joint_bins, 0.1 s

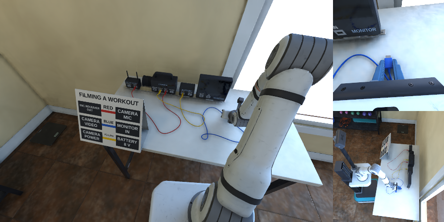R joints 24 36 130 -21 -34 7, 584 -188 866, 74 -11 -67, -15 -99 0, 19. Torso joints 491. Base. Camera 2 155 1520, 66 4 -75, 6 -100 0

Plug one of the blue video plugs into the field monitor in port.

124 128 124 132 132 128 1 128 128 128 128
